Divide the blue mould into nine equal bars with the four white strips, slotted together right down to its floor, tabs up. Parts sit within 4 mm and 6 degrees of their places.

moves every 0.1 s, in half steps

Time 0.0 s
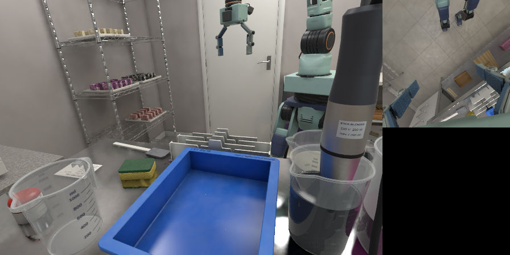C522 R543506473500600499565500424138e627413489

hold
B503498503
B510495510
B521490519
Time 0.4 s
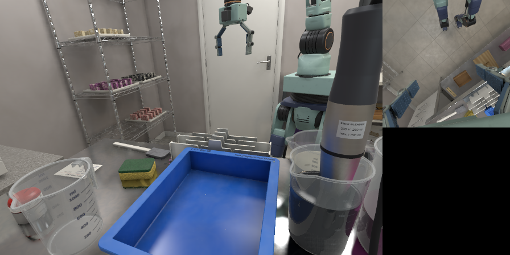C522 R542506472499600499566500425138e625413489

B531484529
B540480536
B548476543
B553474549
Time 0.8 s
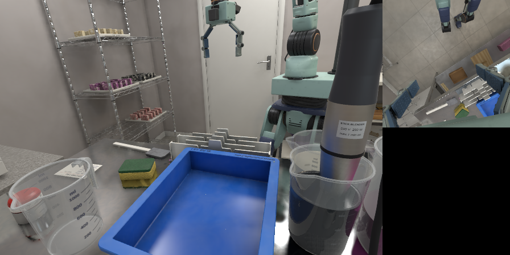C522 R528506456499600499573500432138e609413482

B557473553
B559472554
B560472554
B556473552
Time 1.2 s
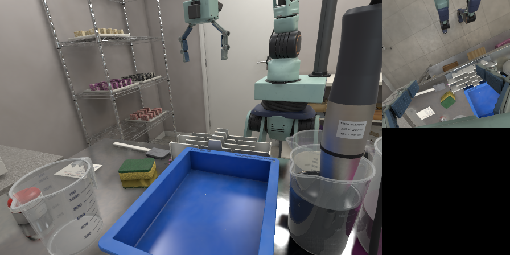C522 R507506425500600499585500447138e585413467

B553475549
B546478543
B539481536
B530485528
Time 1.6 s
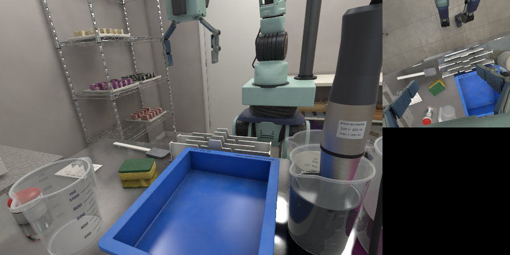C522 R497506402500600499591500458138e568413452

B521489520
B510494510
hold
hold
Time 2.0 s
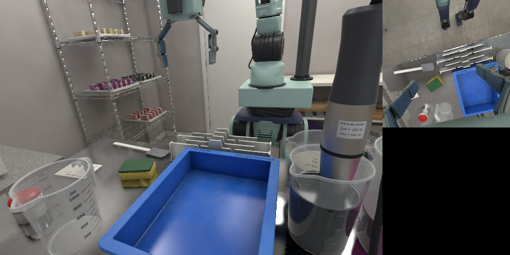C522 R496506397500600499592500460138e563413448

hold
hold
hold
hold
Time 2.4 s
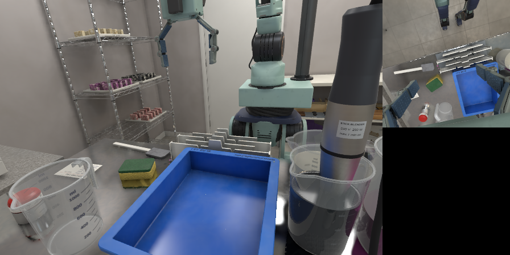C522 R496506398500600499592500460138e564413448

R507508497500488500486
R515516491500476500468
R521520488500468500500
R522522490500464500461
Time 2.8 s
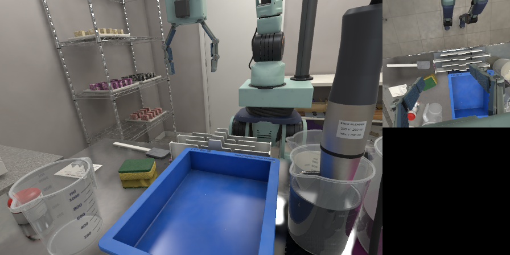C522 R499509396500600499598500478107e564413448

R522524490500464500500
R522526490500464500470
R519526489500464500500
R518528492500464500469
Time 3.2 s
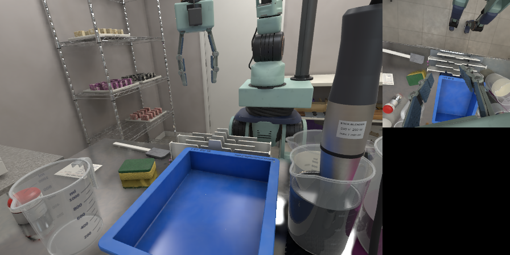C522 R503515393500600499600500506066e565413448

R517530490500462500500
R518530492500464500473
R516528492500464500500
R516530492500464500470
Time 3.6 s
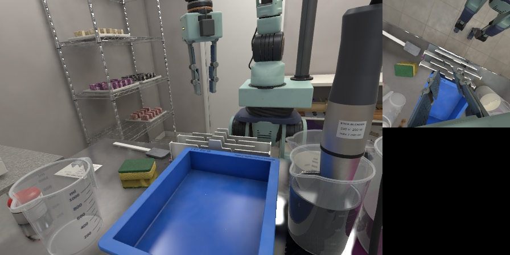C522 R507521391500600499594501533030e564413447

R515530491502464499500
R514530491500464500500
R515530493500464500500
R514530496500464500500
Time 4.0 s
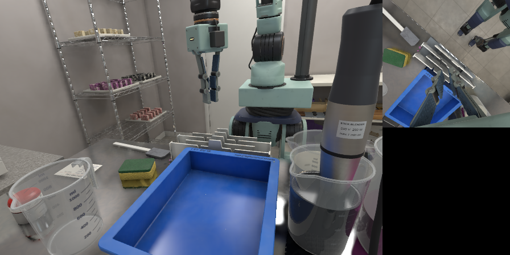C522 R510528390500600500584500555015e563414444

R512532492500464500500
R512532492499464498500
R513532494499462498500
R511532495500462500500
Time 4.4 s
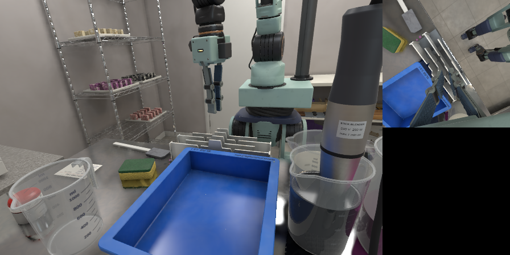C522 R512535388500600500565500576015e562415441

R511532495500464500500
R511530495500466500500
R509524496500472500500
R507518497500480500500
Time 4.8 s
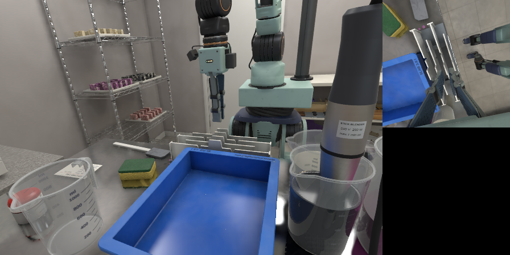C522 R515541387500600500542500591015e560416438

R504510498500488500500
hold
hold
R499522498
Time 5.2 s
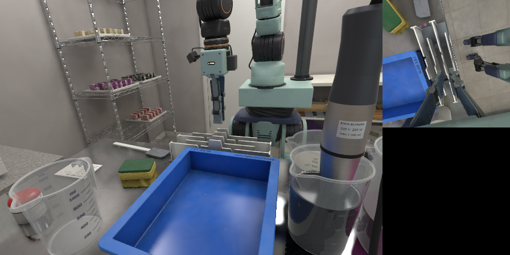C522 R515543387500600500539500592015e560416437

R498546496
R497550495
R499542498498500501500
R500532500
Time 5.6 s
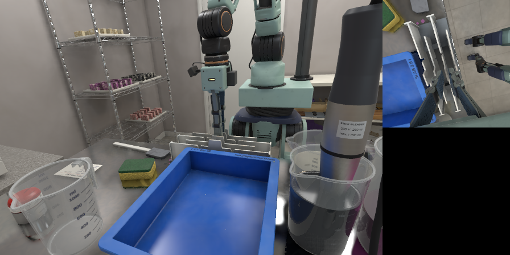C522 R515553387500600500539500592015e556419431

R501524502
hold
hold
hold
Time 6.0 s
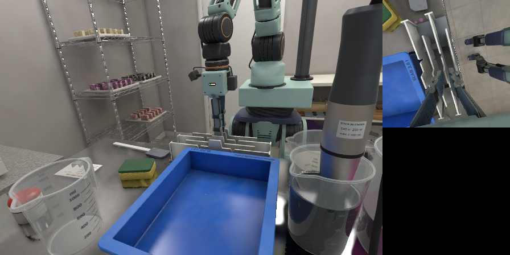C522 R515555387500600500539500592015e555420430

R500500500500500500485
hold
hold
hold
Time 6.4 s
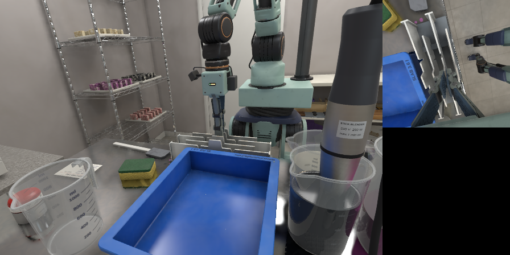C522 R515555387500600500539500592004e555420430

hold
hold
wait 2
R500468500
R499434498
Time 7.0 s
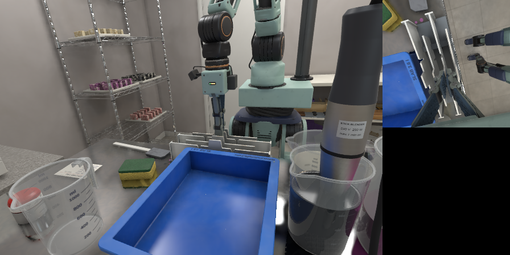C522 R515553386500600500539500592003e556419431

R500410500
R499406498500504500500
R495424489500516500500
R491452480502530499500
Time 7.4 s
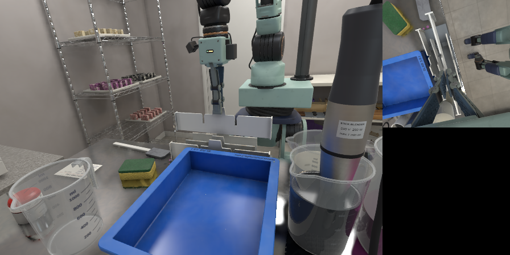C522 R515534386499600499544501590003e562415441

R487476466502536499500
R484488457500536500500
R481494454498536501500
R481496454500536500500
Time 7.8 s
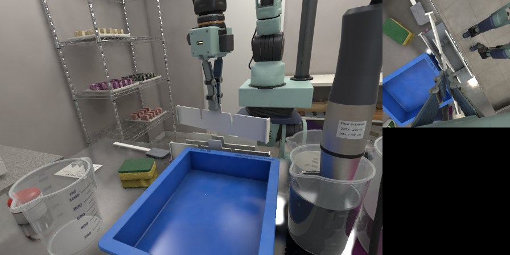C522 R511530377500600500567500575003e560417436

R481500454500536500500
R481500454499536503500
R481500454499536503500
R483500453498536501500e496520458
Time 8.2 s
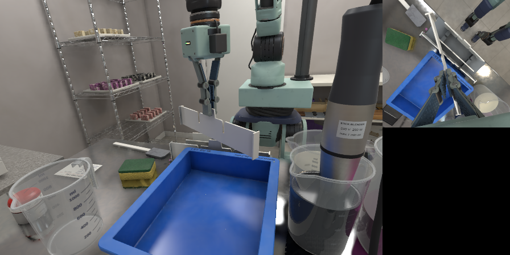C522 R507530367500600500585500553003e557420427

R481502454500536500500
R481500454498536501500
R482500456498536501500
R483500455498534501500
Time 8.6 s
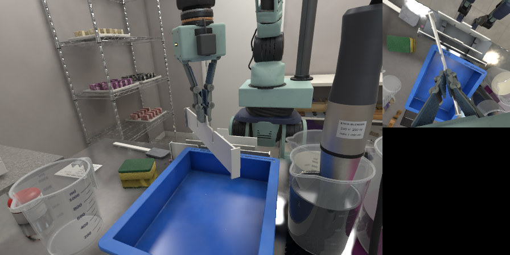C522 R503530357500600500596500528003e555425418

R481502454501534502500
R481500454501536502500
R482500456498536501500
R482500456498536501500
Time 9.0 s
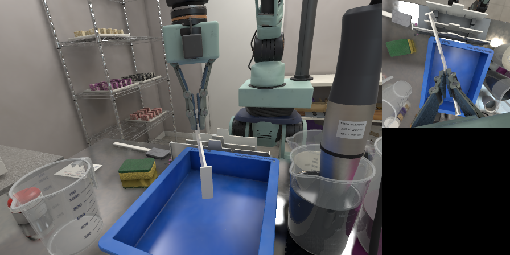C522 R499530347500600501600500502003e553431410

R481500454498536501500
R480502452498536501500
R483504455498536501500
R482506456498534501500
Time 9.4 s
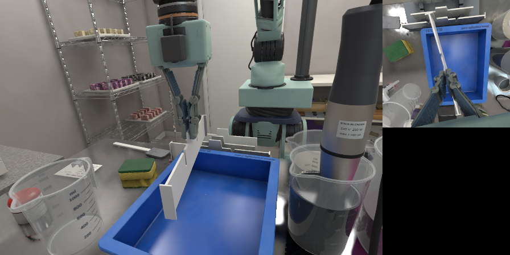C522 R495531337500600500596500474003e550439401

R484512461500528500500
R487516471500520500500
R493510485498510501500
R498502496
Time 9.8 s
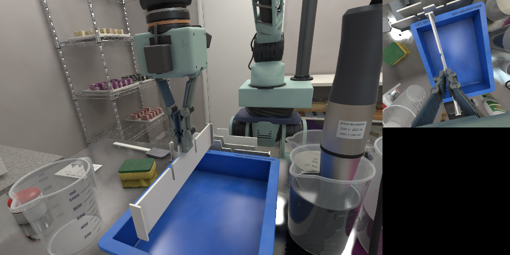C522 R492534331500600500591500459003e547446396

hold
hold
R506506499
R511510499499498498500
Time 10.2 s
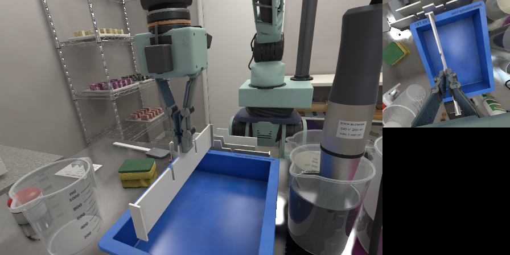C522 R492534331500600500591500459003e548445396

R506516499
R503520501
R500522500
R500520500
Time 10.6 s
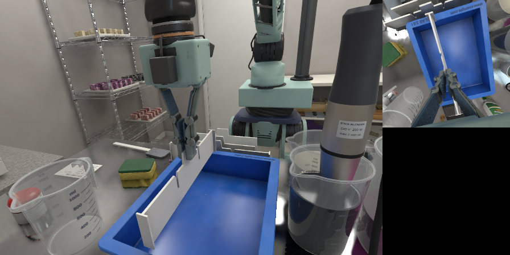C522 R493538330501600499591499460003e547446396

R500522500
R500526500
R500536500
R500546500
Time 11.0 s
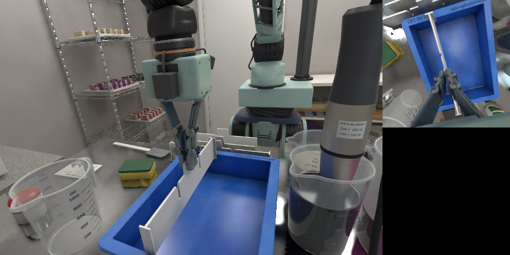C522 R493544330501600500591499460003e547448395

R500548500
R500544500
R500534500
R500524500
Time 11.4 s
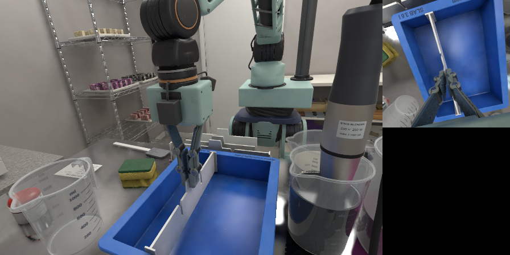C522 R493554330501600500591499460003e546451392

R500514500
R501510502
hold
R500506500
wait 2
